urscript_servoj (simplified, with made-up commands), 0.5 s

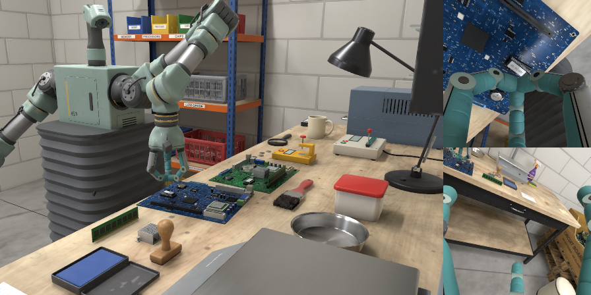R joints 33 25 8 123 -107 98 -141, 429 -119 202, 19 98 -7, 98 -20 -1, 142, tips 0 -82 147, 71 41 147, -71 41 147. L joints 10 130 -39 129 -83 56 -23, 245 489 46, 0 0 -100, 93 -36 0, 0, tips 0 5 132, 6 -3 132, -4 -3 132. Torso joints 314. Camera 973 1078 383, -83 -49 -25, -51 86 1
right: servoj([0.5683, 0.4425, 0.1313, 2.1535, -1.8599, 1.7050, -2.4680])
right: rq_move(0)
right: set_thumb([0.000, -0.082, 0.147])
right: set_index([0.071, 0.041, 0.147])
right: set_middle([-0.071, 0.041, 0.147])
left: servoj([0.1676, 2.2729, -0.6785, 2.2518, -1.4545, 0.9785, -0.3956])
left: rq_move(255)
left: set_thumb([0.000, 0.005, 0.132])
left: set_index([0.006, -0.003, 0.132])
left: set_middle([-0.004, -0.003, 0.132])
set_torso([0.314])

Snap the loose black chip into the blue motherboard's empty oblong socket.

left: servoj([0.0991, 2.2044, -0.7006, 2.2605, -1.5642, 0.8993, -0.2787])
left: set_thumb([0.000, 0.004, 0.128])
left: set_index([-0.001, -0.001, 0.126])
left: set_middle([0.003, -0.001, 0.125])
